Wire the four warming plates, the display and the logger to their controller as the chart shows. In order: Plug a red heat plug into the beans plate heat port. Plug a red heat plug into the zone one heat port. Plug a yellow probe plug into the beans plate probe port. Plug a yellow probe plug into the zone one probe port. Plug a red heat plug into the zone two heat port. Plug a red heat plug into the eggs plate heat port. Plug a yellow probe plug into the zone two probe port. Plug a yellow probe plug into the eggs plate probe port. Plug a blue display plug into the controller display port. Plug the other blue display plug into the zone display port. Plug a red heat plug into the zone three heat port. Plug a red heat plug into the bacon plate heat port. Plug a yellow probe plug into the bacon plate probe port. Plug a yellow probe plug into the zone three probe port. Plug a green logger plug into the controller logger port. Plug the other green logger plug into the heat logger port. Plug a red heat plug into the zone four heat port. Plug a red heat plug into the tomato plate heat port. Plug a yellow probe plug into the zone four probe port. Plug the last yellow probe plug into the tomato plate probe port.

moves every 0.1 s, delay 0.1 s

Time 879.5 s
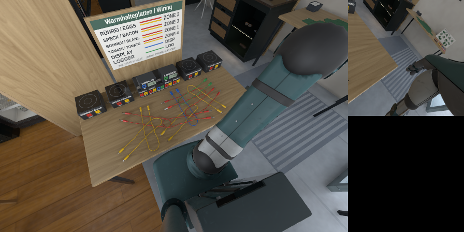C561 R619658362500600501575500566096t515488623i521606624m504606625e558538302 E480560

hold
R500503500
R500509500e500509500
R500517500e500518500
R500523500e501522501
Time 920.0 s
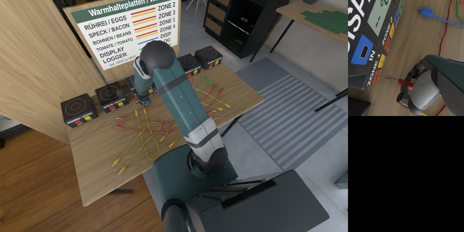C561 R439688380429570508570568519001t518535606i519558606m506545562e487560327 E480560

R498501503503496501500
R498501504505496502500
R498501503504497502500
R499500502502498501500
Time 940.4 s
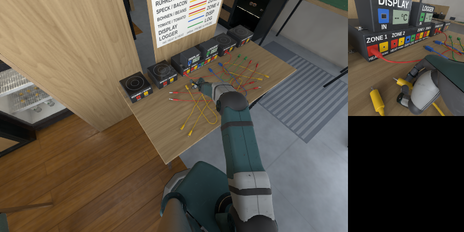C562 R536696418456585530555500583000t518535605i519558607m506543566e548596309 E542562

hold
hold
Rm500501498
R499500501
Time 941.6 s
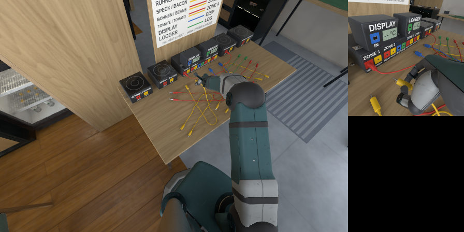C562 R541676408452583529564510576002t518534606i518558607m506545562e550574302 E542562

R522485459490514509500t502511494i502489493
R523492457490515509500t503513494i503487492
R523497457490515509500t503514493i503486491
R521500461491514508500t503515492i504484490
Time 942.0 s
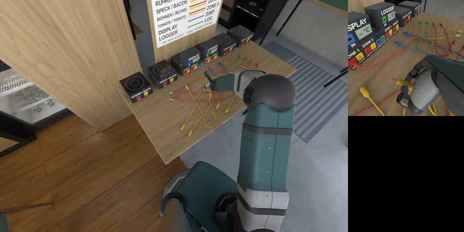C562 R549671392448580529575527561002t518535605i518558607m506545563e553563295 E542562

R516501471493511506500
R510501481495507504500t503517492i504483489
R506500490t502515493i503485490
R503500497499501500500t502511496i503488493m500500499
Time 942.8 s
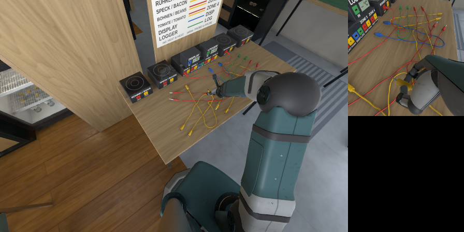C562 R556671380446579530580538546002t519534606i519557608m506545562e556556289 E542562

B511500501
B519500501
B526500501
B533500502
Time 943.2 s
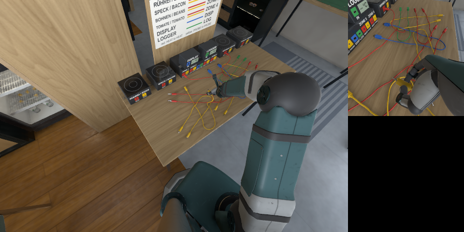C562 R556671380446579530580538546002t519534606i519557608m506545563e556556289 E542562

B539500503
B545500503
B551500503
B556500503
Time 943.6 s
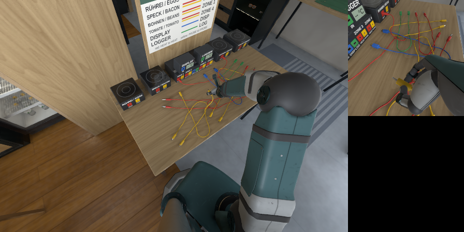C562 R556671380446579530580538546002t519534606i519557608m506545563e554556287 E542562

B560500503
B563500504
B566500504
B569500504
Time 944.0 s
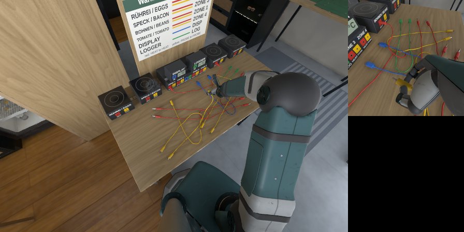C562 R556671380446579530580538546002t519534606i519557608m506545563e554556286 E542562

B571500504
B571501505
B570501505
B570500502
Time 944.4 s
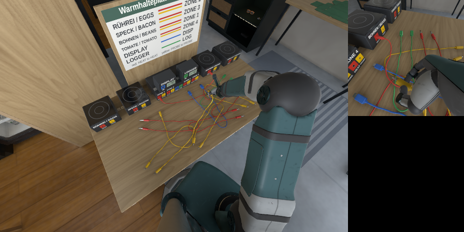C562 R555672380446579530580538546002t519534607i519557608m506545563e554556286 E542562

B569500502
B565500504
B561500504
B558500503
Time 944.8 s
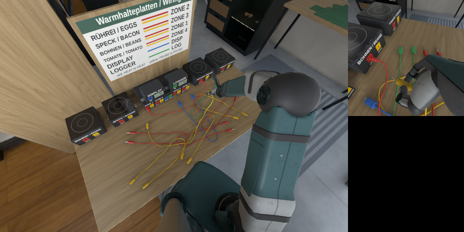C562 R556671380446579530580538546002t519534607i519557608m506545563e556556289 E542562

B554500503
B549500503
B542500503
B536500502
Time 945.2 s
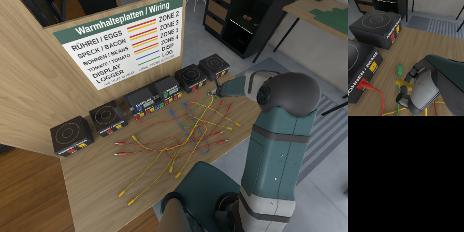C563 R555672380446579530580538546002t519534607i519557608m506545563e556556289 E542562

B530500502
B523500502
B515500501
B508500500
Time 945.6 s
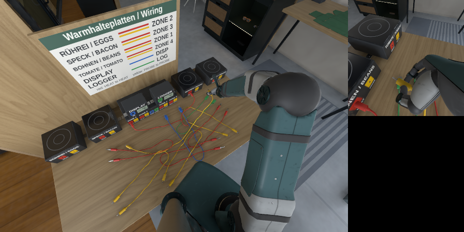C563 R555672380446579530580538546002t519534607i519557608m506545563e555556288 E542562

hold
hold
hold
hold
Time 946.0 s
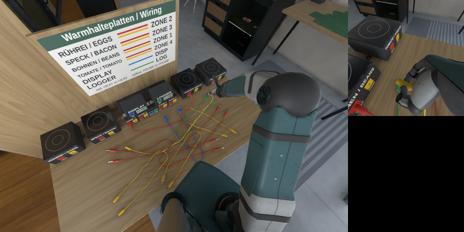C562 R556671380446579530580538546002t519534607i519557608m506545563e556556289 E542562

hold
hold
hold
hold
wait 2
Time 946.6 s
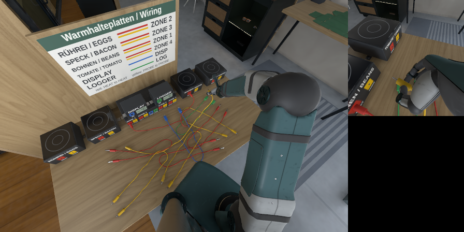C562 R556672380446579530580538546002t519534607i519557608m506545563e556556289 E542562

hold
R499500500
hold
R496501503500497499500
R488503508499492497500
R483509512499490496500
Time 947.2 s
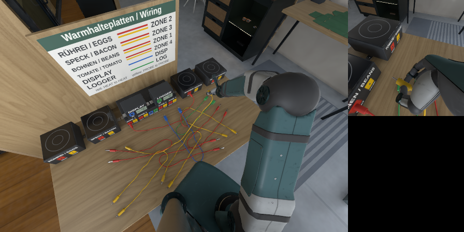C562 R554672381446579528579537549002t519534607i519557608m506545563e555557290 E542562

R483517514500490496500
R486523513500493497500
R489525511500496499500t501509496i501490493
R492524509500498500500
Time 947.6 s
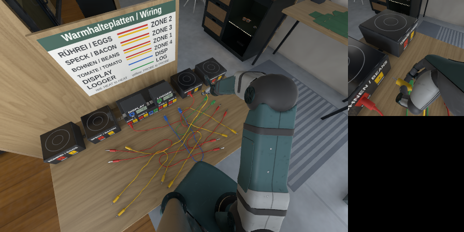C562 R548679386447582520574534558002t519534607i519557608m506545563e553563295 E542562

R495520507500499500500t501508497i502491494
R498513504
R500505501
R500501500
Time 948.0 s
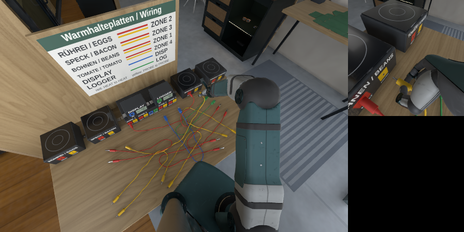C562 R545687389447583519573534559002t519534607i518557608m506545563e552571300 E542562

hold
hold
hold
hold
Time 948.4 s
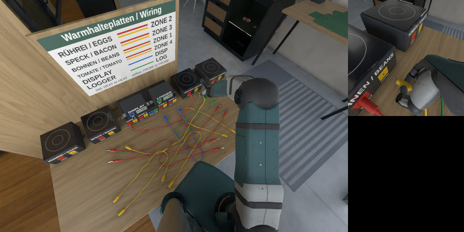C562 R545688389447582519573534559002t519534607i518557608m506545563e552571300 E542562

hold
R497500505501499500500
R493501509501498500500
R493501509501498500500
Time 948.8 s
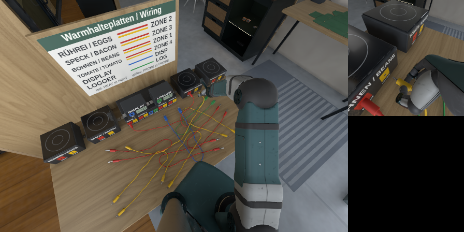C562 R544688391447582519573533560002t519534607i518557608m506545563e552571300 E542562

R494500507
R496499506
R497500505
R498500503
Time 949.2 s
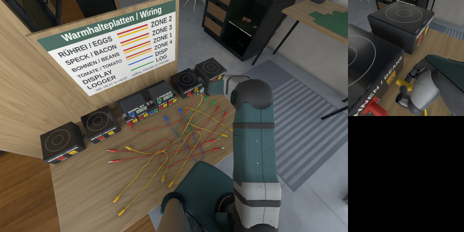C562 R542688394446582519572533561002t519534607i518557608m506545563e551574302 E542562

R499500501
hold
hold
R499499501499501501500
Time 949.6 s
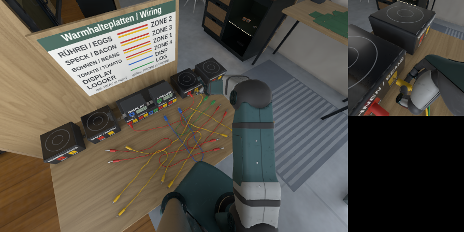C562 R542688394446582519572533561002t519534607i518557608m506545563e550574302 E542562

R497499502499503502500
R496499503499503502500t502509496
R496498504499502502500t502511495i502489493
R496498505t502513494i503487492
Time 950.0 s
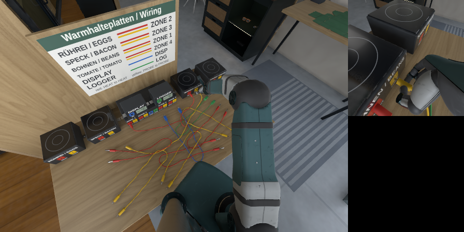C562 R540688395445581520573536558002t519534606i518557608m506545563e550575302 E542562

R496499505t502514493i503486490
R496498506t503516492i504484489
R495498507t503517491i504483487
R495498507t503517492i504483488
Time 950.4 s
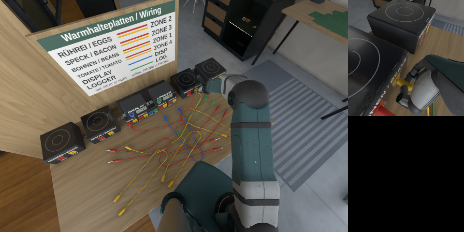C562 R539688396444581519573537557002t518535605i518558608m506545563e549576303 E542562

R494498508
R495498506500500500500
Rt502517491i504483489
hold
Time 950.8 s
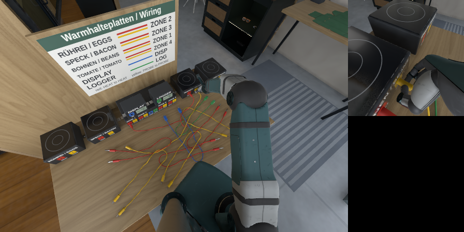C562 R538688397444581519573538557001t518536605i518558608m506545563e549577303 E542562

hold
hold
R498499503
R499499501t502513494i503486492
R499500500t501504498i501495498
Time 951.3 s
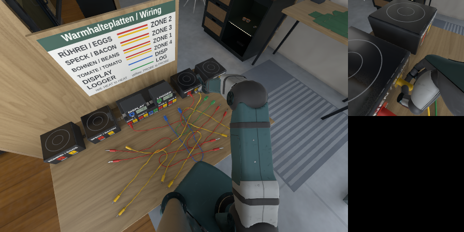C562 R539688397444581520573537557001t517536605i518558608m506545563e549576303 E542562

R499500500500500500500t500499500i500501500
R499500501t500497500i500503500
R499500501t499495500i499505500
Rt500492501i499508499m500499505
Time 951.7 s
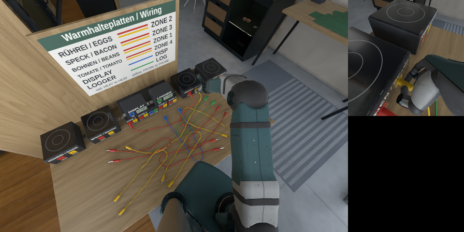C562 R539688397444580520573537557006t517532605i518561609m506545563e549576303 E542562

Rt500494501i499506499m500498507
Rt500498500i500503499m500498507
Rt500501500m500500506
Rt500501500i500499500m500500505
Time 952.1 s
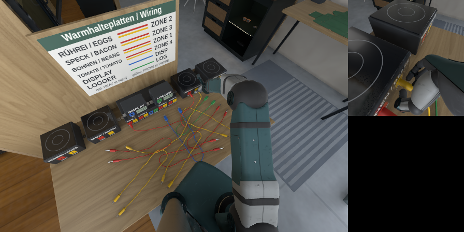C562 R539688397444581520573537557013t517527606i517567607m506543571e549576303 E542562

hold
hold
R504494498500501500500
R508488497t500499500i500501500m500501502
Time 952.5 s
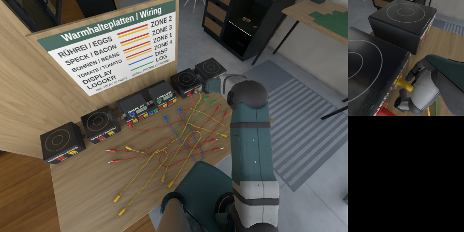C562 R540687396444581520574537556012t517528606i517566608m506543574e550575302 E542562

R510483495500502500500m500501501
R511480493
R511475489500501500500t500499500
R508470484501501500500
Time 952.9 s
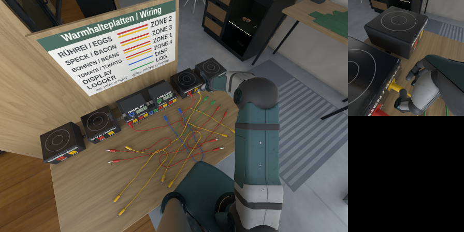C562 R544678393445581521575537555014t517527606i517568608m506544575e552567298 E542562

R496470477503497498500
R483473472504491497500
R472478470506488495500
R467485469507486495500
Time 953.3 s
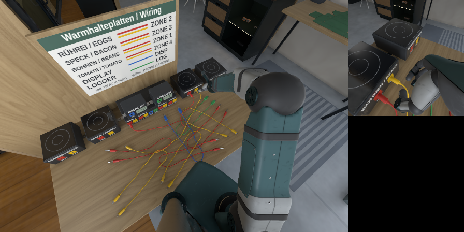C562 R539666382446581522570529565014t517526606i517568608m506544575e549554287 E542562

R464492468507485495500
R463497467508485495500
R462500467508485495500
R462500468508485495500
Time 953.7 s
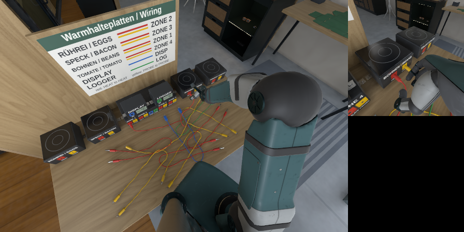C562 R526664369448583520558517580014t517526606i517568608m506544575e545548281 E542562

R463500469508485495500
R467500471508486496500
R474500478506490497500
R482500486503493498500
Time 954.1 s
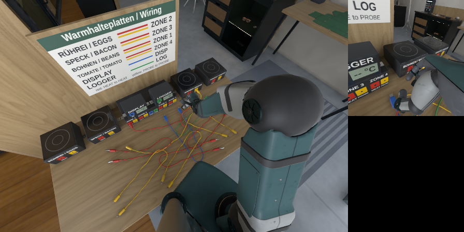C562 R512664356450585519540502592014t517526606i517568608m506544575e539545276 E542562

R490500493
R495500497500499500500
hold
hold
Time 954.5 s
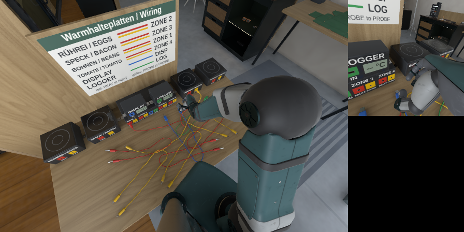C562 R508664354451585519535500594014t517526606i517568608m506544575e537544275 E542562

R500500501
B493500501
R501500500 B480500501
B465500500
R499498498501500500500 B454500500
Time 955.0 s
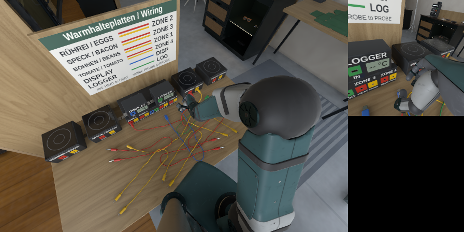C563 R508665353450585518535501593014t517526606i517568608m506544575e537544274 E542562

B446500500
B442500500
B442500500
B446500500
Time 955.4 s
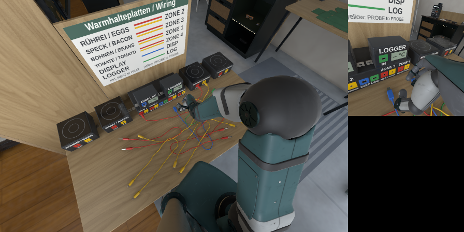C562 R508664354451585519536500593014t517526606i517568608m506544575e535544273 E542562

B452500500
B463500500
B476500500
R501501501 B490500500
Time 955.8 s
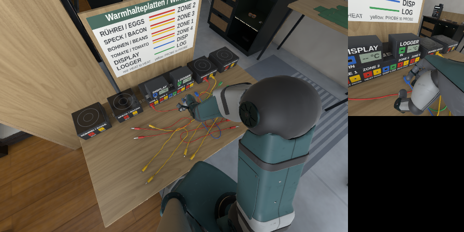C562 R509664354451585519536500593014t517526606i517568608m506544575e538544275 E542562

hold
hold
hold
hold
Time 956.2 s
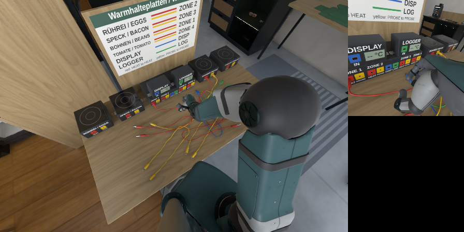C562 R508664354450585519536500593014t517526606i517568608m506544575e537544275 E542562

R492500495500498500500
R482501489500496500500
R470501482500493500500
R461502476500490500500
